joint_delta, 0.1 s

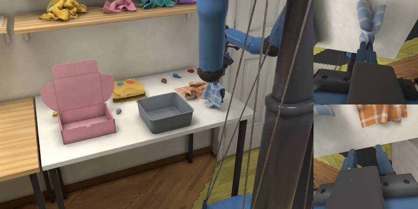R joints -12 16 79 0 -96 -76, 527 -124 913, 0 0 -100, 100 -3 0, 42. L joints -37 5 98 0 -103 37, 388 -13 932, -1 0 -100, 1 -100 0, 2. Torso joints 817. Base. Camera -831 763 1584, 82 -31 -48, -37 -93 -3

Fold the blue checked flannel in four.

R496487520500492504499 L486481526500493511498 B500500500
